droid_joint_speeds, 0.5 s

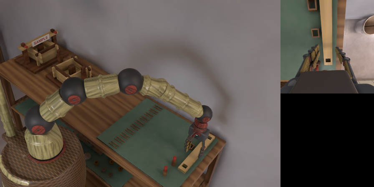R joints 43 46 24 57 0 53 -44, 577 -512 881, 0 0 -100, 0 -100 0, 62. Torso joints 249. Base. Camera -433 -887 2161, 60 45 -66, 63 -77 5

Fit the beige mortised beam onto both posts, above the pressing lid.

[0.00, 0.12, 0.02, -0.05, 0.00, -0.08, 0.00, 0.53, 0.000, 0.000, 0.000, 0.000]
